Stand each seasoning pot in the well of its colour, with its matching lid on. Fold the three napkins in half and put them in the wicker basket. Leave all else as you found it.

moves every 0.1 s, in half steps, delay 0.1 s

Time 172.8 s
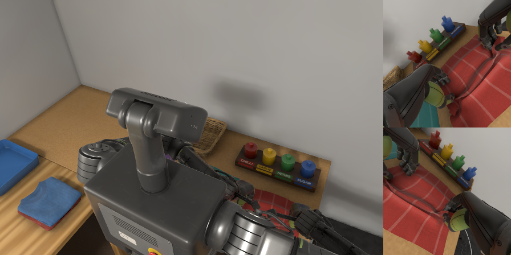C541 R570733389496600503532499595003t517544619i521561623m504565624r488566622l472568609e591654300 L533733410505600498438502422031t515475624i521429625m504429625r487429622l472427609e462682447

Rt500504499i500496500l500496500 L496500497
Rt500502500m500497500r500497500l500497500
Rt499498501i500499500r500497500l500497500 Lt501502500
Rt499497501 Lm500501499
R497500499t499496502i500501500r500498500l500498500
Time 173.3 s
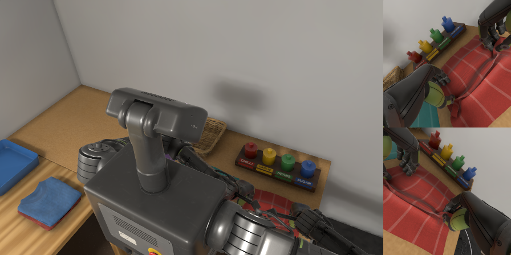C541 R570733389496600503532499595001t516544620i521559624m504562624r487560622l472562609e591654300 L533732410505600498438502422033t515478625i521430625m504430626r487429622l472427609e462682447

Rt499495502m500500501
Rt499494502i500502501m500501501
Ri500502501r500499500 Lm500499500
Rt500495502 Lt501501500
Rl500499500
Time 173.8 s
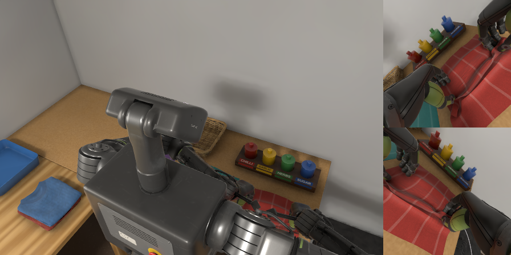C541 R570733389496600503532499595007t515539623i521561625m504561624r488558622l472560609e591654300 L533733410505600498437501422033t515478624i521430625m504430625r487429622l472427609e462682447

Rt500497501
Rt500498501r500499500
Rt500504499i500497499m500499500
Rt501511496i500493498m500497499
Rt502518492i499489496m500495498
hold
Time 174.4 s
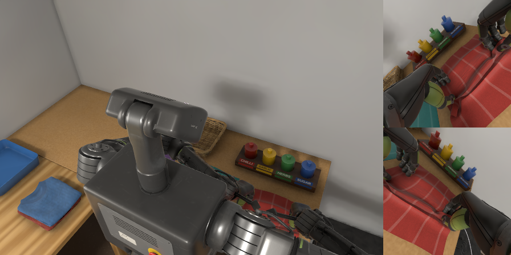C541 R570733389496600503532499595004t516541623i521558624m504561624r488557622l472559609e591654300 L533733410505600498437501422033t515477624i521430625m504430625r487429622l472427609e462682447

Rl500499500 Lt501501501m500499501
Rt502513495i500493498
hold
Ri500492498m500496500r500499500
Rt502513494 Lm500498500
Rt502514494i500491497m500495499r500498500l501499500
Ri500491497
Rl500498500
Ri499490497m501495499l500499500
R499498498
R499494498t501515494 Lt501502500m501500500
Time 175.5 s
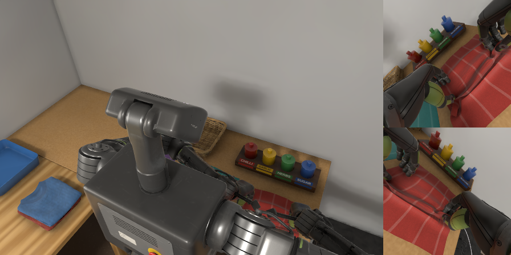C541 R570733389496600503532499595000t516544622i521557625m504559624r488555622l472557609e591654300 L533733410505600498437501422033t515477625i521430625m504428625r487429622l472427609e462682447

R497490499m500495498r500499500l500499500
R497486499t502516493i500490496m500495498 Lm500501500
R497486499
R497484499t502516493r500499500 Lt501501500
R497484499i499489496
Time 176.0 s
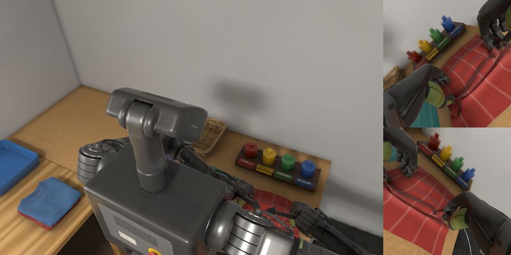C541 R570731389496600502532499595000t516543622i521557625m504558625r488554622l472556609e591653299 L533733410505600498437501422033t515477624i521430625m504429625r487429622l472427609e462682447

R498486501
R498488501
R497490499
R497492499
hold
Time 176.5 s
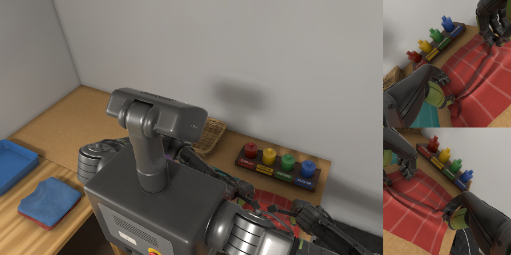C541 R570728389495600502532499595000t516543622i521557625m504558625r488553622l472556609e591652298 L533733410505600498437501422033t515477624i521430625m504429625r487429622l472427609e462682447

Lm500501500
hold
Lt501500500i500501500r500503500l500503500
Lt501499500m500502500r500501500l500501500
L497502499
L498504501
L500504504t501498500
L502504508m499502500
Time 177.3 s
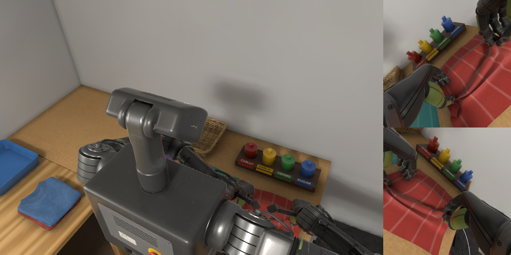C541 R570728389496600502532499595000t516543622i521557625m504558625r488553622l472556609e591652298 L533733410505600498437501422033t515478624i521430625m504429625r487430622l472428609e461682447

L503502510
L505502513t501495500m500501500
L506502520
L507504521t501492499m500499500
L506504520
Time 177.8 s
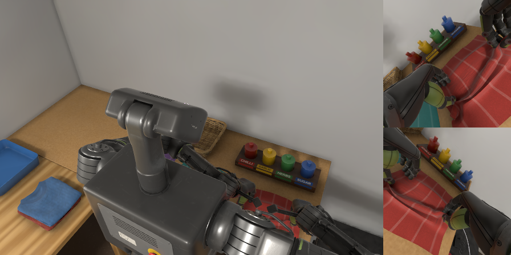C541 R570728389496600503532499595000t516543622i521557625m504558625r488553622l472556609e591652298 L535732412504600497437500422036t515482625i521431625m504432625r487430622l472428609e461681448

L507502521t500489498
L507502521t500488498m500499500
L508502519
L505502518t500492499m501498501
L504502516
